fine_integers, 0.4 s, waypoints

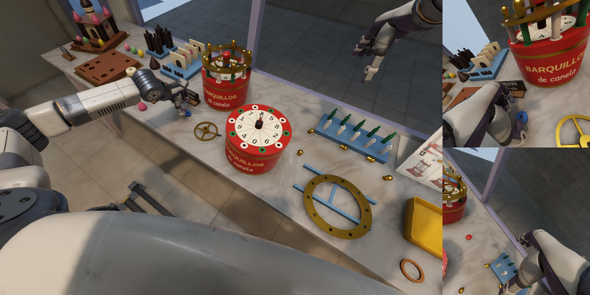R 589 -208 311, 0 0 -100, 100 0 0, 96, tips 15 -12 123, 21 106 124, 4 106 125, -13 107 122, -28 104 102. L 595 296 35, 5 -26 -97, -98 -18 0, 23, tips 16 -20 107, 16 -73 108, 6 -44 75, -10 -40 66, -22 -39 60. Camera 118 18 551, 53 14 -84, 26 -97 0
58932,-20756,31136,-22206,-22209,-4,9600,1495,-1202,12307,2111,10564,12424,395,10632,12533,-1254,10667,12163,-2811,10436,10223,59475,29603,3528,22681,-18967,3009,2338,1601,-1994,10656,1647,-7311,10770,594,-4352,7455,-1031,-3987,6605,-2177,-3913,5991

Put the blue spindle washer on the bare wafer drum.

58926,-20754,31138,-22203,-22213,-4,9600,1492,-1200,12307,2113,10562,12425,393,10631,12533,-1256,10666,12164,-2813,10435,10223,59315,29338,-452,22677,-18963,2997,2349,1612,-2053,10609,1633,-7324,10773,592,-4353,7467,-1039,-3994,6597,-2154,-3913,6011
